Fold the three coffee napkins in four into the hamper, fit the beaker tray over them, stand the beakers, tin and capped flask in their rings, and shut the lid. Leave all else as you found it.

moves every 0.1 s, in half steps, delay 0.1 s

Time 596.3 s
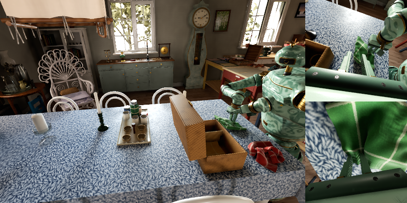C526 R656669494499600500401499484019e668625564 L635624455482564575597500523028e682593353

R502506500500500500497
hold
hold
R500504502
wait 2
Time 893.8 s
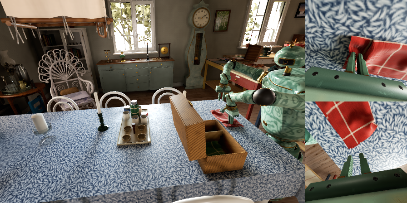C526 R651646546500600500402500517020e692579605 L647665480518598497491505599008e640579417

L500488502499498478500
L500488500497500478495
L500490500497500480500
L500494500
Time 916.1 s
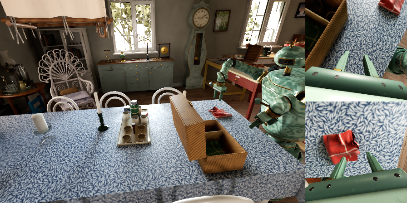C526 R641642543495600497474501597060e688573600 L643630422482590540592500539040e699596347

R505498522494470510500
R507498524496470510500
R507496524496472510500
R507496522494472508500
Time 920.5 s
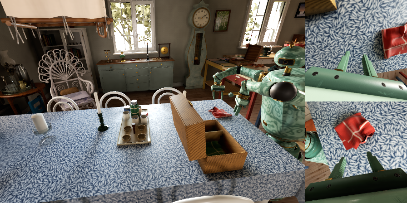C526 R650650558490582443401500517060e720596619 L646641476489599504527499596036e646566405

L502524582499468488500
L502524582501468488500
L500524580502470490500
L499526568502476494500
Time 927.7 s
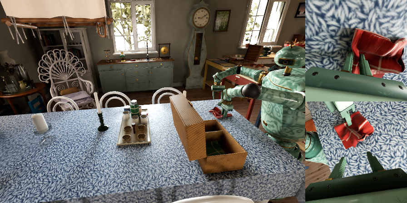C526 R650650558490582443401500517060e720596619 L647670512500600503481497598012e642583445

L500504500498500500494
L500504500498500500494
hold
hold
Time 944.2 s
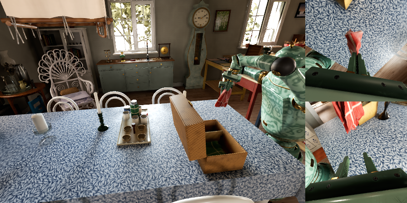C526 R653631540468559426408499539040e732596621 L634604499487599503449491586003e658543426

R493508516518482495500 L513526521500518496500
R491510516518484495500 L513528523498520496500
R491510516518484495500 L513528523498520496500
R491508516518484497500 L513528521500520496500
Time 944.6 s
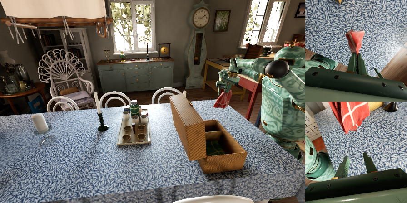C526 R651633544479569431404498527040e725595620 L637611504491600503462494592003e655547430

R491508516518484497500e466484492 L513526521500518496500
R491508516518484495500 L513526521500518496500
R491508518518482495500 L513528521500520496500
R493510516518482495500 L511528522500520496500
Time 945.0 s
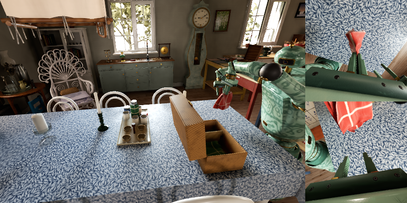C526 R649635548492579439401499512040e716592618 L640618509495600504477495597003e651553436

R492510510518486497500 L509526516500514498500
R494510504518488499500 L508526508500508498500
R496510502516490501500 L506524506500506498500
R496510500514490501500 L506522506500506498500
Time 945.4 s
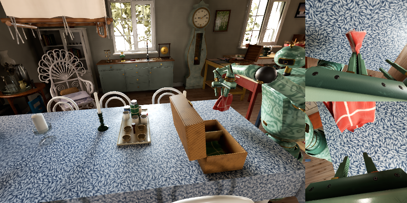C526 R647638550498586449400499502040e710591616 L641623512497600503485496599003e649557438

L504514504
R500500500504498500500
hold
hold
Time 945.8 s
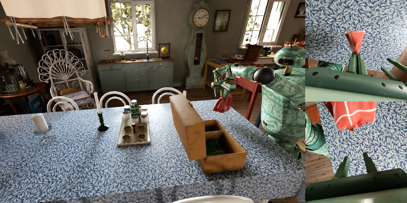C526 R647639550500588453400499500040e708590615 L642625512498600504486496599003e649559439

hold
hold
hold
R498504500506494500500 L502510502500502500500
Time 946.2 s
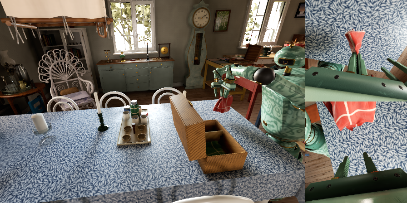C526 R647639550500588453400499500040e708590615 L642625512498600504486496599003e649559439

R496508500512490499500 L504520504500506498500
R494510500514488501500 L506526506500506498500
R494510502514490501500 L506524504502506498500
R498506502510494500500 L506524496
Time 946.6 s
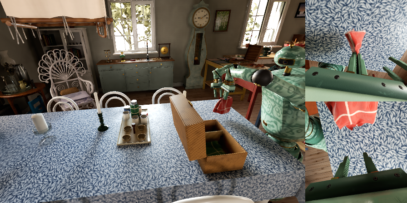C526 R646641550502592460400499492040e704589614 L642630513499600503490496599003e648561440

R500500500504498500500 L503524486504502500500
L503524482506500500500
L501524482506500502500
L501524482504500502500
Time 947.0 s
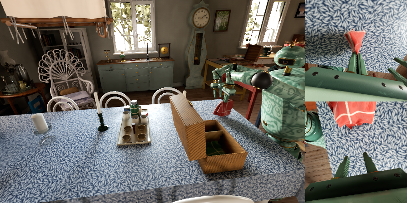C526 R646641550503593463400500491040e702589613 L643636510499600507491493599003e645565435

L503524482504500500500
L503524480506500500500
L503524476506500500500
L503526474506500502500
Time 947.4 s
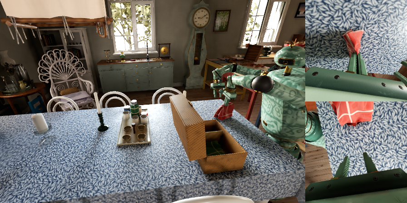C526 R646641550503593463400500491040e702589613 L643641506499599511491489599003e643568429

L503526474506500502500
L503524474508500502500
L503522476506500500500
L503514484504500500500
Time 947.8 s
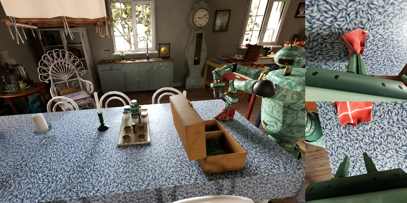C526 R646641550503593463400500491040e702589613 L644647500499599516491484598002e642572422

hold
L502500500
hold
hold
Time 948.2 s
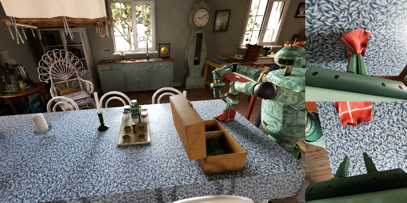C526 R646641550503593463400500491040e702589613 L644648499499599517491483598002e641572421

L502510490502500500500
L503520480506500502500
L503524474508500502500
L503522476508500500500
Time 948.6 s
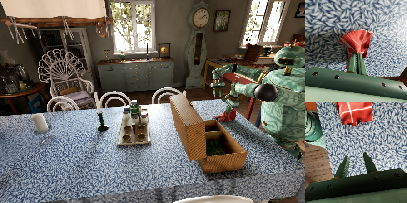C526 R646641550503593463400500491040e702589613 L644651497498598520491480598002e641574418

L503522476506500500500
L503522476506500502500
L503522476508500502500
L503522476508500502500
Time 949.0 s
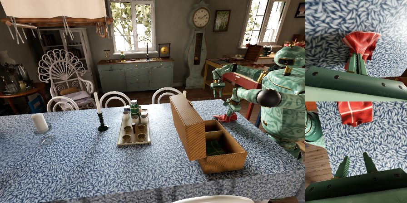C526 R646641550503593463400500491040e702589613 L645656491498597525491475596002e641580408

L503522478506500500500
L503522478506500500500
L503520480508500502500
L503516480508500502500
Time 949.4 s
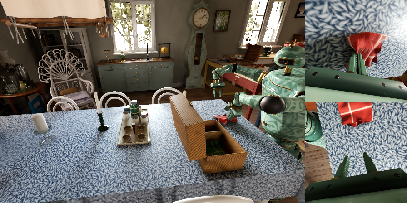C526 R646641550503593463400500491040e702589613 L645661486497595531491469595002e642585401

L503514482508500502500
L503514482506500502500
L501514482506500500500
L501514484508500500500
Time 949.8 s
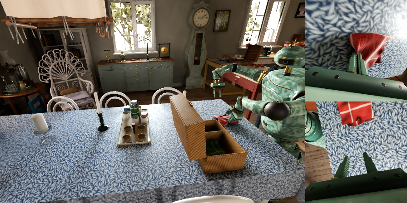C526 R646641550503593463400500491040e702589613 L646664483497594535491465593002e643588396

L502508490
L502502496
hold
hold
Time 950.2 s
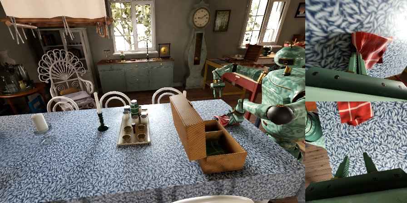C526 R646641550503593463400500491040e702589613 L646666481497593538491462592002e644591392

hold
L500484502496500500500
L500470504490502500500
L500464504486502499500
L502464504486500499500
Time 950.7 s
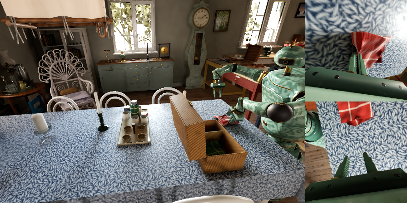C526 R646641550503593463400500491040e702589613 L646662482497594533492467594002e643585396

L502464504488500499500
L502466504488500499500
L500466502488500499500
L500468504490500500500
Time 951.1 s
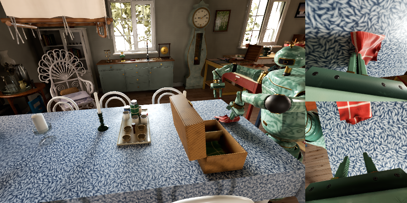C526 R646641550503593463400500491040e702589613 L646655482498597525491475596002e643579400

L502468504492500500500
L502468502490500498500
L500466502490498498500
L502466504492498498500
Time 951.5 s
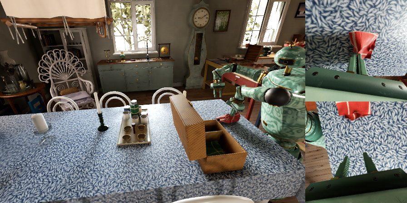C526 R646641550503593463400500491040e702589613 L646648483498598518491482598002e644572404

L500468504492500498500
L502468502490500498500
L500464496490498500500
L500462490490498500500
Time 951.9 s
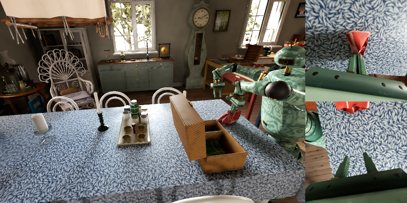C526 R646641550503593463400500491040e702589613 L646642484499599511490489599002e645566408

L499462488490498500500
L499462488490498500500
L497460488490500500500
L497462486490500500500
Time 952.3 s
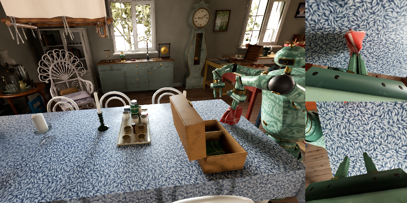C526 R646641550503593463400500491040e702589613 L645632481498600504488496599002e649558409

L497468482494498500500
L497474478
L497476474
L497476476500500502500
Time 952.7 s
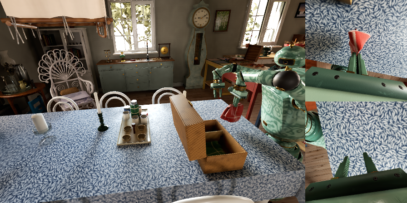C526 R646641550503593463400500491040e702589613 L644626478498600500487500599002e651555407

L497476476498498502500
L497476476
L495476476
L495478476500500502500
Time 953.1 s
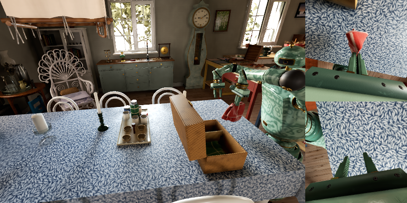C526 R646641550503593463400500491040e702589613 L643621472497600500487500599002e655552401

L497486486
hold
L502498500
hold
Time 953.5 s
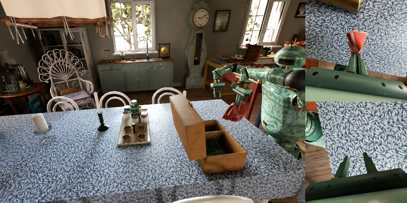C526 R646641550503593463400500491040e702589613 L642618470496600500487500599002e656552399

hold
hold
hold
hold
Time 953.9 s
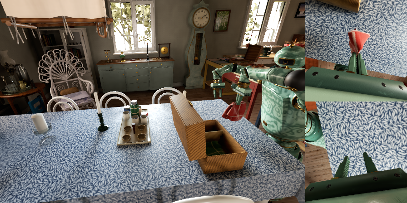C526 R646641550503593463400500491040e702589613 L642618469496600500487500599002e656552399

hold
hold
hold
hold
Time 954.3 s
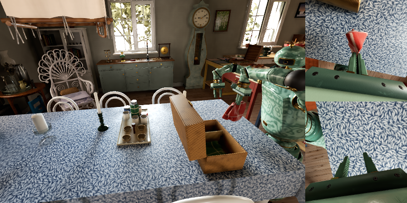C526 R646641550503593463400500491040e702589613 L642618469496600500487500599002e656552399

hold
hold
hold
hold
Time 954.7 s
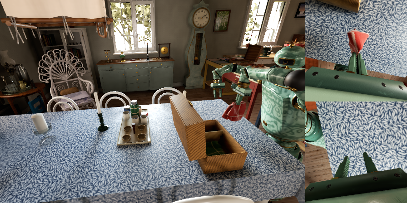C526 R646641550503593463400500491040e702589613 L642618470496600500487500599002e656552399

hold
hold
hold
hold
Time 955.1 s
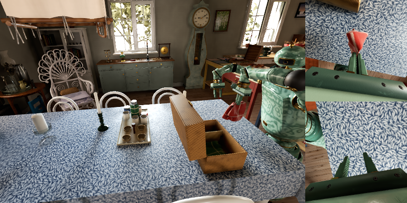C526 R646641550503593463400500491040e702589613 L642618470496600500487500599002e656552399

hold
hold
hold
L495488482
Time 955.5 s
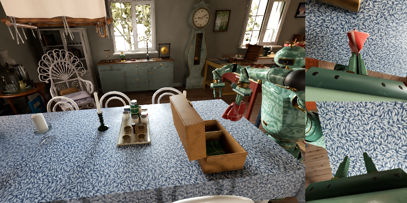C526 R646641550503593463400500491040e702589613 L642618470496600500487500599002e656552399

L490476464498498502500
L488472456
L488472456498500502500
L486472459498500502500
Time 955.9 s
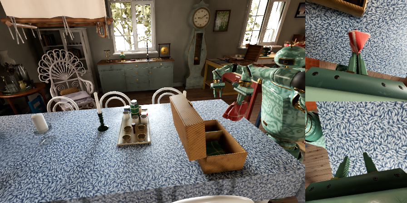C526 R646641550503593463400500491040e702589613 L640614462495600500486500599002e659552393

L488470458498500504500
L488470458
L488472458498498502500
L488474458498498502500e513514469
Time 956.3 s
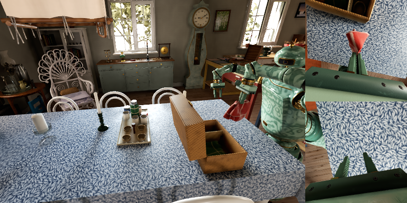C526 R646641550503593463400500491040e702589613 L637607452493600499485500599002e665552384

L486474459498500504500e507522470
L476480461
L468484465498500502500
L463490470
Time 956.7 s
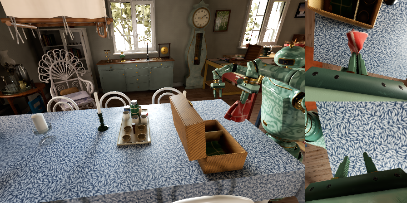C526 R646641550503593463400500491040e702589613 L632603445492600499485500599002e666555380

L463490472498502504500
L463490470
L463488470500500504500
L463490470500500504500
